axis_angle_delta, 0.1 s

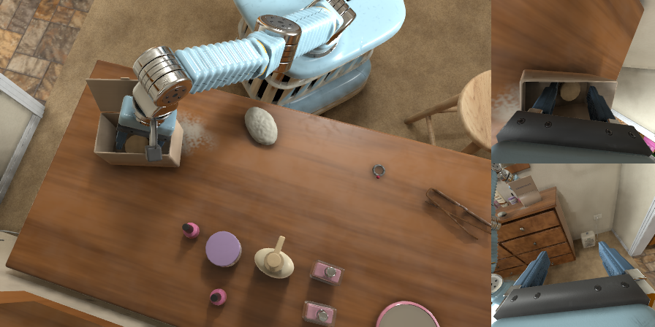R 343 -279 939, 67 63 -40, 66 -75 -6, 94. L 642 393 914, 49 -4 -87, 74 -51 44, 56. Camera 525 754 1679, -7 -28 -96, -88 46 -7

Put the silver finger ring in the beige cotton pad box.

right position: 0.0 0.0 0.0; rotation: -0.01 -0.99 -0.10 0.1
left position: -0.9 0.6 2.2; rotation: -0.33 -0.35 0.88 6.3
